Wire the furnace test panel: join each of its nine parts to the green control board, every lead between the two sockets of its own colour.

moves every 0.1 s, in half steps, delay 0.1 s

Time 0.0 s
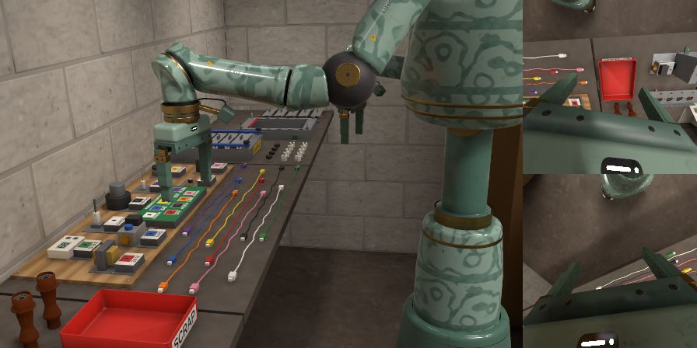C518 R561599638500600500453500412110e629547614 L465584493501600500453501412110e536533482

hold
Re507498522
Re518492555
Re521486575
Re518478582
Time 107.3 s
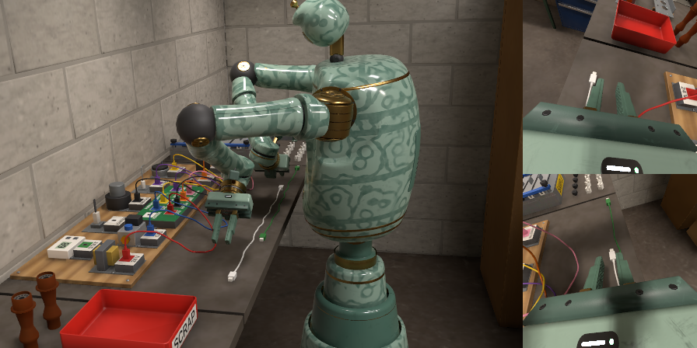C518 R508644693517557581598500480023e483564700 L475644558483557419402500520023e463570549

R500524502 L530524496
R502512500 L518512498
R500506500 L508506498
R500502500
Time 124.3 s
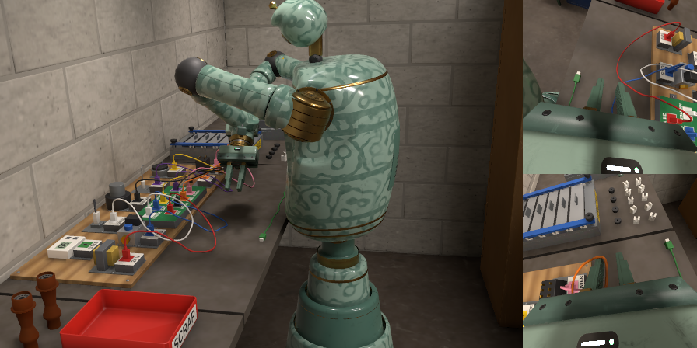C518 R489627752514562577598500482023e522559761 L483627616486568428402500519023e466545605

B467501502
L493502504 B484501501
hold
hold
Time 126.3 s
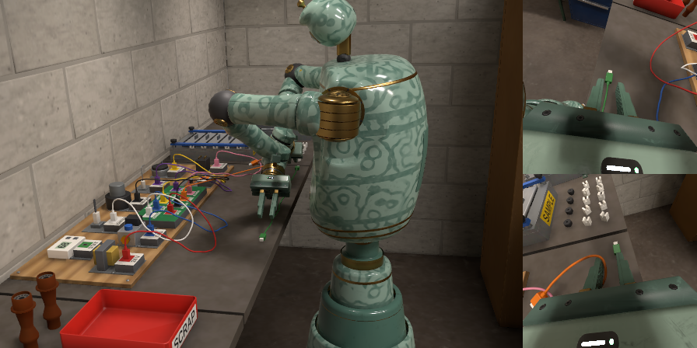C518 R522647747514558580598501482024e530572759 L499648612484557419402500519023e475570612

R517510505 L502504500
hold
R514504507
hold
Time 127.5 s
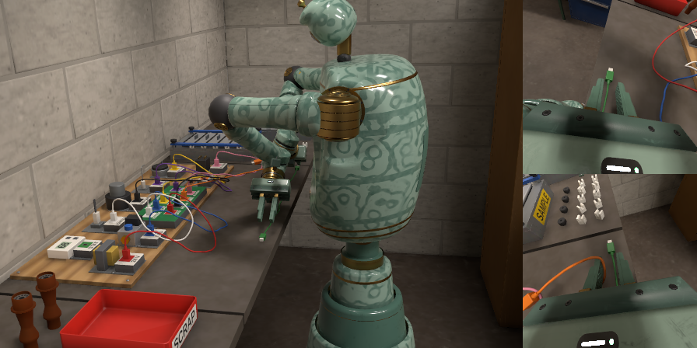C518 R523648747515558580598501481024e529572759 L498649611484557419402500519023e475571611

hold
R517510523500500498500 L500504488
R522518538499500496500 L497510474500502500500
R526526548e571530528 L498516468
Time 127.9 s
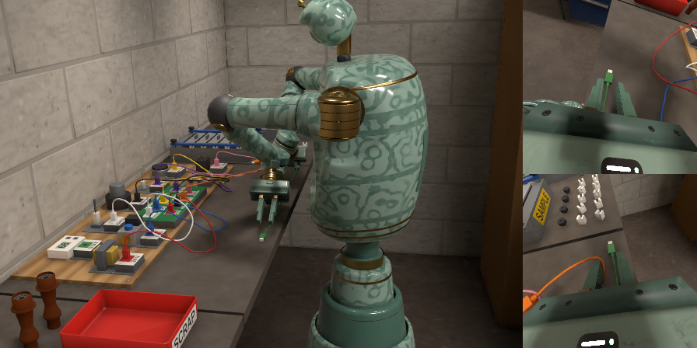C518 R524649749514558580598501482025e531573760 L497650609484557420402500520023e474571610

R527530554501500496500e584536530 L498522468
R531532551e574534522 L499522476
R534532546501502496507e558526515 L503518485
R534530538e541518510 L505512495
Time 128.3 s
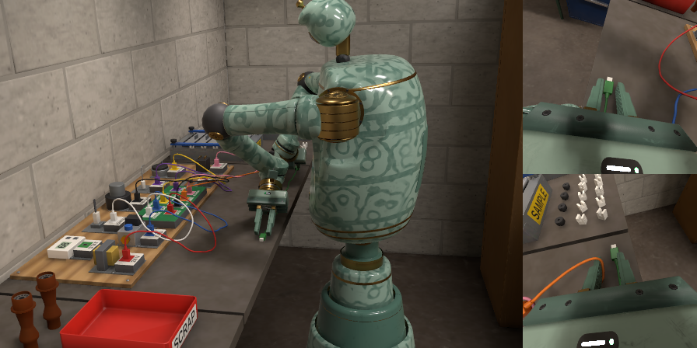C518 R523654755513558581599501484026e544580764 L496656601484557420402500520023e472576603

R535526532e525512505 L507508503
R507502507498500500500e500498500 L507494507 B500500500
Re502496502
hold
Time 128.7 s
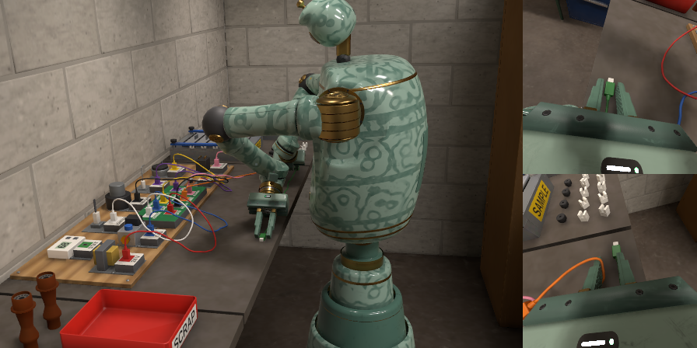C518 R521654754511559580599502485025e543580764 L496656601484557420402500520023e472576603

L505496505
hold
R520508516
R517508515
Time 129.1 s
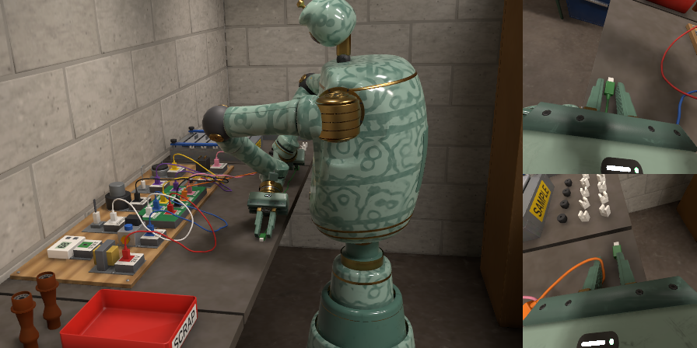C518 R521654754511559580599502485025e543580764 L496656601484557420402500520023e472576603

R517508513
R516506511502502498500
R516506511
R515506511
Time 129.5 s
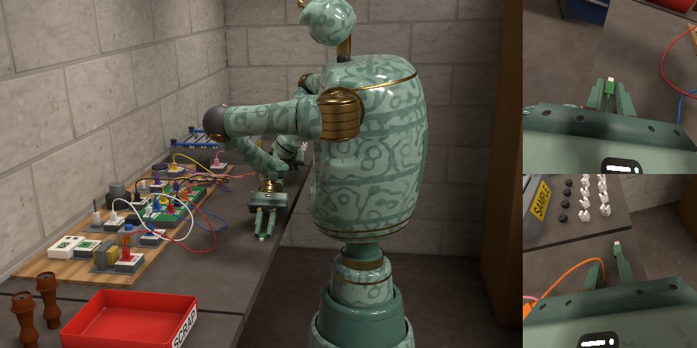C518 R521654753511559580599503485025e542580764 L496656601484557420402500520023e472576603

R514506509
R512506510
R512506510
R512506508
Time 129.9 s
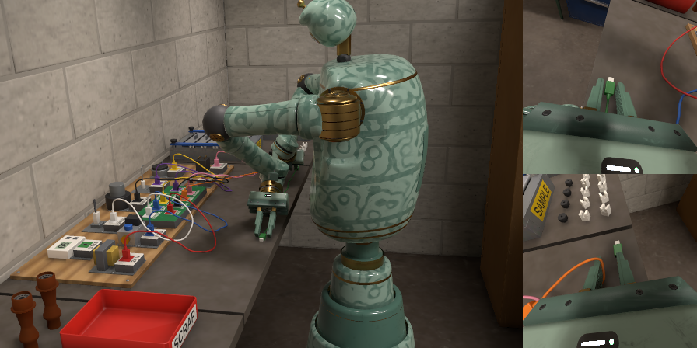C518 R520654753511559580599502485024e541580763 L496656601484557420402500520023e472576603

hold
hold
R510504508
R502502500
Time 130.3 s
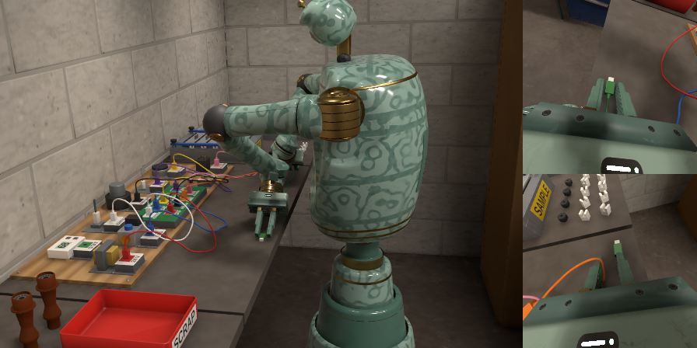C518 R520654753511559580599502485024e540580763 L496656601484557420402500520023e472576603

R490498490
R478494480
R468492472500502500516
R463490467500500500500
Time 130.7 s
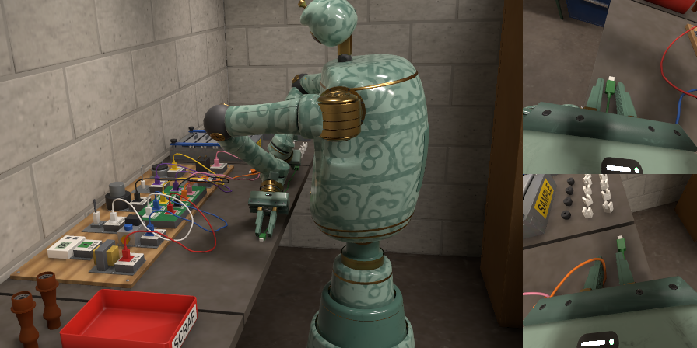C518 R516653749512559580599502483031e532579760 L497656602483557420402500520023e472576604

R463490467 L500500498
R471492475
R483494485
R492498491
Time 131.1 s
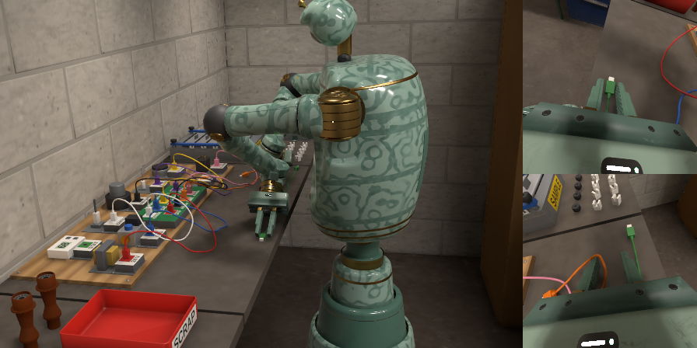C518 R510651743512558580599501484039e524578756 L497656601484557420402500520023e472576603

hold
hold
hold
hold
R500490488
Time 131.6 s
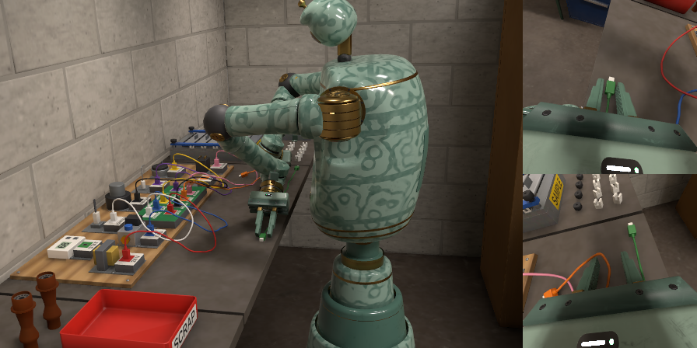C518 R509651743512559580599501484039e523578755 L497656601484557420402500520023e472576603

R497480476
R493472465
R490466459
R470450471
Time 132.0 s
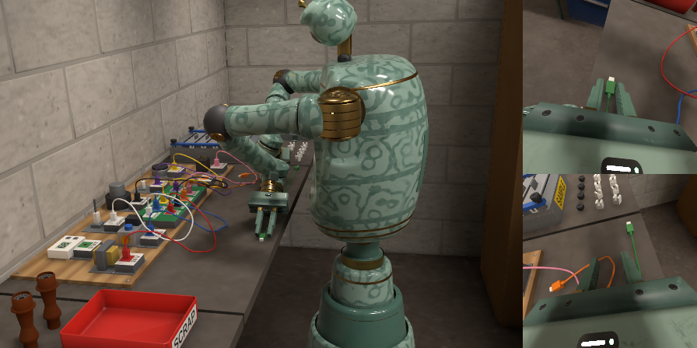C518 R508647737512559580599501484039e518574752 L497656601484557420402500520023e472576603

R449436488500498500500e483450485
R435446503500484500500e502470502
R427464511500468500500e512490510
R420476516500456500500e527516523
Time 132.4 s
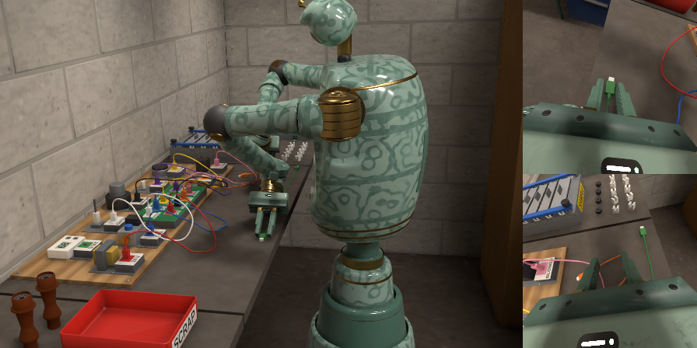C518 R494634735502559581600501497039e515565750 L497656601484557420402500520023e472576603

R418482518500450500500e546544536
R418486520500446500500
R423488522500446502500
R432490526502448502500
